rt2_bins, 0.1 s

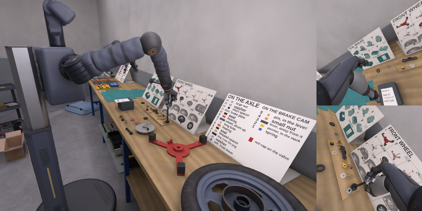R 604 -254 141, 0 0 -100, 92 38 0, 12, tips 15 33 124, 24 59 126, 6 61 125, -10 40 66, -21 39 60. L 574 148 319, 0 0 -100, -100 0 0, 96, tips 15 12 123, 21 -106 124, 4 -106 125, -13 -107 122, -28 -104 102. Base. Camera -177 -1019 523, 63 70 -34, 75 -66 2

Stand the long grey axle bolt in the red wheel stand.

0 128 128 128 128 128 128 245 128 129 128 128 127 128 128 127 128 128 128 128 128 128 128 128 128 128 128 128 128 0 128 128 128 128 128 128 128 128 128 128 128 128 128 128 128 128 128 128
